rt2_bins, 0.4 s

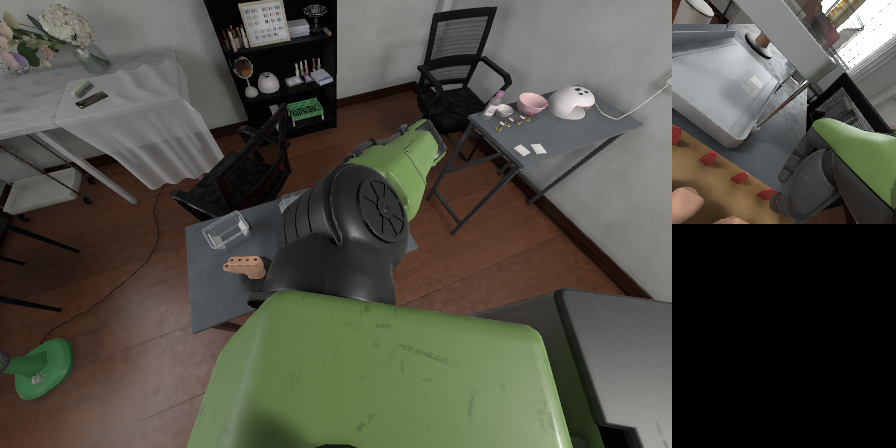R 26 -651 812, 14 -16 -98, 92 38 6, 6, tips 15 31 125, 15 62 126, 6 44 74, -10 40 66. Base. Head -82 60. Camera 59 -66 1512, 7 -49 -87, -99 -14 0

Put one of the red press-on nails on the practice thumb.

0 128 128 120 122 129 126 237 128 128 128 128 128 128 128 128 128 128 128 128 128 128 128 128 128
